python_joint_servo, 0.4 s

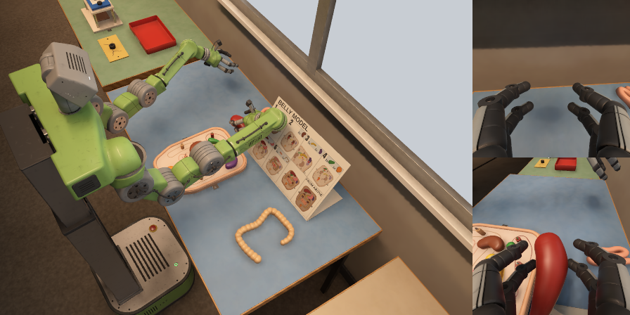R joints 1 36 53 10 95 -125 47, 641 -11 129, -7 76 -64, 100 10 0, 71, tips 18 -44 147, 18 43 147, -18 33 148, -18 -32 148. L joints 17 32 48 26 46 -68 75, 821 326 142, 79 -16 -59, -20 -98 0, 66, tips 18 41 147, 18 -41 147, -18 -38 147, -18 37 147. Torso joints 596. Base. Camera -22 -905 1316, 35 50 -79, 81 -58 0
right.servo_j([0.011, 0.636, 0.920, 0.174, 1.651, -2.182, 0.816])
right.gripper.move(0.071)
right.move_thumb(0.018, -0.044, 0.147)
right.move_index(0.018, 0.043, 0.147)
right.move_middle(-0.018, 0.033, 0.148)
right.move_ring(-0.018, -0.032, 0.148)
left.servo_j([0.302, 0.550, 0.844, 0.449, 0.801, -1.188, 1.318])
left.gripper.move(0.066)
left.move_thumb(0.018, 0.041, 0.147)
left.move_index(0.018, -0.041, 0.147)
left.move_middle(-0.018, -0.038, 0.147)
left.move_ring(-0.018, 0.037, 0.147)
torso.move(0.596)
base.move(0.000, 0.000, 0.000)

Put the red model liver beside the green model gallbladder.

right.servo_j([0.012, 0.636, 0.922, 0.173, 1.653, -2.184, 0.817])
right.move_thumb(0.018, -0.043, 0.147)
right.move_middle(-0.018, 0.019, 0.145)
right.move_ring(-0.018, -0.018, 0.145)
left.servo_j([0.301, 0.549, 0.845, 0.450, 0.800, -1.188, 1.318])
left.move_ring(-0.018, 0.036, 0.147)
base.move(-0.001, -0.004, -0.004)
